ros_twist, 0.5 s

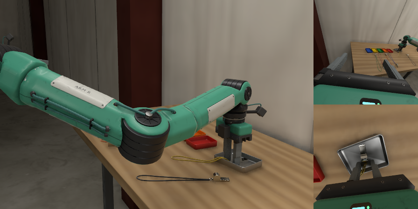R 397 -787 18, -1 -1 -100, -69 -72 1, 30. L 611 24 242, 44 -88 -17, -89 -45 1, 110. Camera -598 -885 436, 92 31 -25, 32 -95 0

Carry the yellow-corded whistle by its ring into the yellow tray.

right_twist: {linear: {x: 0.001, y: 0.000, z: -0.008}, angular: {x: 0.00, y: 0.00, z: 0.00}}
right_gripper: {position: 0.016}
left_twist: {linear: {x: 0.000, y: 0.000, z: 0.000}, angular: {x: 0.00, y: 0.00, z: 0.00}}
left_gripper: {position: 0.110}
